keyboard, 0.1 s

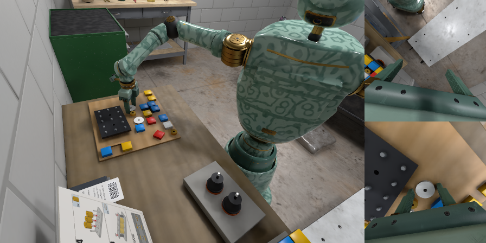R -210 602 759, 1 100 -1, 22 1 98, 58. L 612 368 142, 0 100 0, 92 0 -40, 110. Base. Camera 625, 5 67 74, 100 -7 0

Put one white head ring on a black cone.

R> x40
